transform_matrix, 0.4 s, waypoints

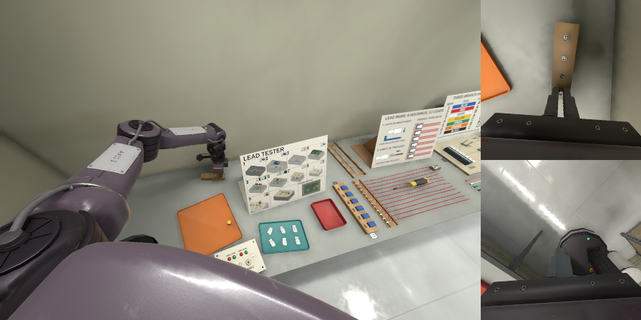R 130 -449 156, 1 1 -100, -99 12 -1, 0. L 554 296 40, 0 0 -100, 94 35 0, 8. Base. Head 20 50. Camera 126 25 756, 60 22 -77, 34 -94 0
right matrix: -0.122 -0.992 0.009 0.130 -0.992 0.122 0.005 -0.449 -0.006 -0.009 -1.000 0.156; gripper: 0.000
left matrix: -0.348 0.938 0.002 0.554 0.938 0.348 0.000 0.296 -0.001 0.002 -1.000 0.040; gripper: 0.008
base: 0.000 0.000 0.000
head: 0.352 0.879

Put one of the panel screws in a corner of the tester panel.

right matrix: -0.122 -0.992 0.010 0.129 -0.992 0.122 0.005 -0.448 -0.006 -0.009 -1.000 0.156
left matrix: -0.340 0.940 -0.001 0.534 0.940 0.340 0.001 0.288 0.002 -0.001 -1.000 0.090; gripper: 0.000
base: 0.000 0.001 -0.001
